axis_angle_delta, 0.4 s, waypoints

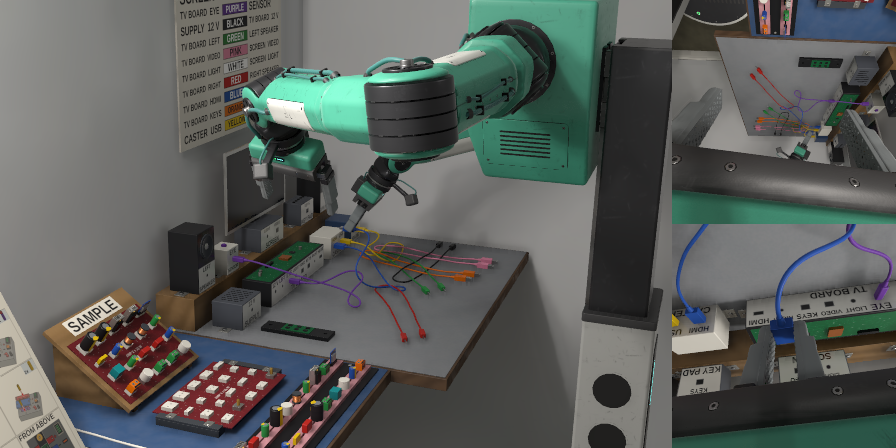R 534 -374 137, 50 3 -86, -6 100 0, 19. L 376 307 390, 3 -51 -86, 99 -11 9, 110. Base. Camera -226 1705 803, 34 -89 -29, -93 -36 1

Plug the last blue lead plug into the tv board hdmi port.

right position: 2.3 -3.7 -5.2; rotation: -0.12 -0.02 -0.99 3.4; gripper: 0.0
left position: 0.0 0.0 0.0
base: 0.0 0.0 0.0
